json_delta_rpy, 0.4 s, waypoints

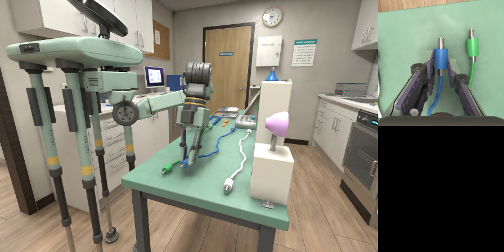R 611 -181 930, -3 -26 -97, -99 11 0, 20. Base. Camera 796 -627 1154, -37 89 -26, 93 38 0

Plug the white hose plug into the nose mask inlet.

{"arm": {"position": {"x": -77.0, "y": 17.4, "z": 15.1}, "rotation": {"roll": 0.4, "pitch": 0.2, "yaw": -7.5}, "grip": 0.00}, "base": {"forward": -0.3, "left": -0.2, "turn_left": 0.0}}
